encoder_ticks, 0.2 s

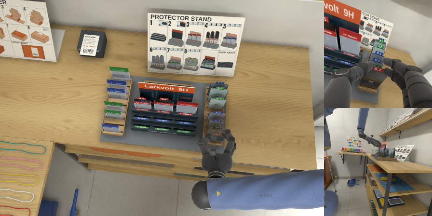R joints 126 34 -140 137 -80 -62 -74, 758 -313 1044, 89 -23 -40, -13 -96 26, 26, tips 0 -25 176, 15 22 178, -15 26 178. Torso joints 643. Base. Camera 447 -66 2200, 36 -3 -93, -10 -100 0
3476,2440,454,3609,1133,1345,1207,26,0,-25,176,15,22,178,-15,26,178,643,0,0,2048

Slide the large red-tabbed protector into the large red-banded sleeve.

3476,2438,453,3609,1131,1345,1212,10,0,-21,175,15,21,177,-15,21,177,643,0,0,2048
